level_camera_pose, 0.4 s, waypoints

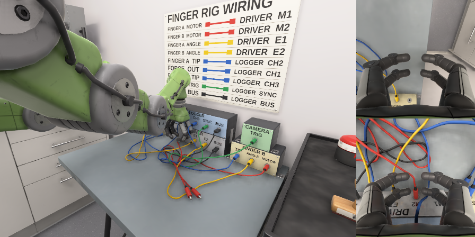R 2 333 703, 0 100 1, -75 0 66, 20, tips 18 -18 131, 18 18 130, -18 19 131, -18 -18 131. L -293 310 762, 0 100 0, -76 0 65, 20, tips 18 18 131, 18 -18 130, -18 -19 131, -18 18 130. Base. Camera 370, 0 32 95, 100 -1 0
R501583426500600501425500566020t500500500i500500500m500500500r500500500 L427578440500600500424500565020t500500500i500500500m500500500r500500500 B500500500

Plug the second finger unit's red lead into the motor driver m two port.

R494582418500600499424500566020t500499500i500501500m500500499 L427577440500600500424500565020t500501500
